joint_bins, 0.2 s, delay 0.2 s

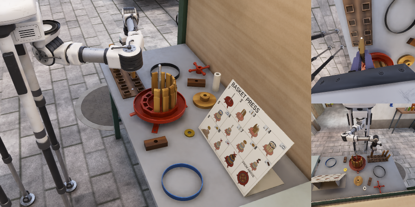R joints 39 91 -85 120 94 -94 -17, 635 148 980, 0 0 -100, 99 12 0, 11. Torso joints 684. Base. Camera 292 -1204 1798, 25 72 -64, 94 -34 -1

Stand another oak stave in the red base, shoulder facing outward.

148 133 132 128 134 126 164 1 124 128 128 128
